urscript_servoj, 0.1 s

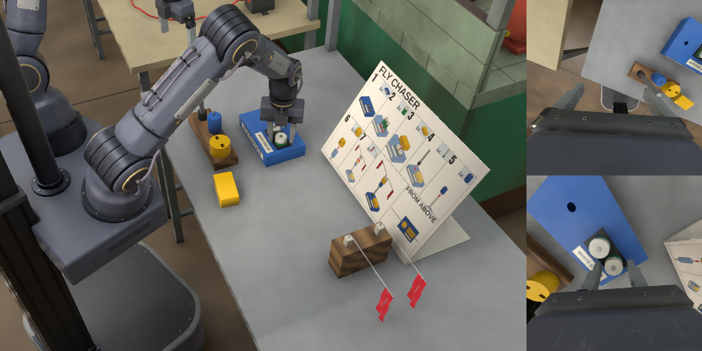R joints 0 46 -4 90 -24 45 -25, 523 -223 65, 1 0 -100, 64 -76 0, 46. L joints -19 27 0 93 -21 67 28, 463 122 243, 0 0 -100, 0 -100 0, 110. Torso joints 497. Base. Camera -291 -984 1109, 48 49 -73, 72 -69 1
servoj([-0.0075, 0.8044, -0.0735, 1.5738, -0.4220, 0.7843, -0.4406]) # right
rq_move(148) # right
servoj([-0.3283, 0.4745, -0.0013, 1.6314, -0.3590, 1.1764, 0.4897]) # left
rq_move(0) # left
set_torso([0.497])
set_base([0.000, 0.000, 0.0000])

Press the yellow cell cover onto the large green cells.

servoj([-0.0178, 0.7299, -0.0657, 1.6319, -0.4251, 0.8068, -0.4580]) # right
rq_move(78) # right
set_base([0.000, 0.000, 0.0004])
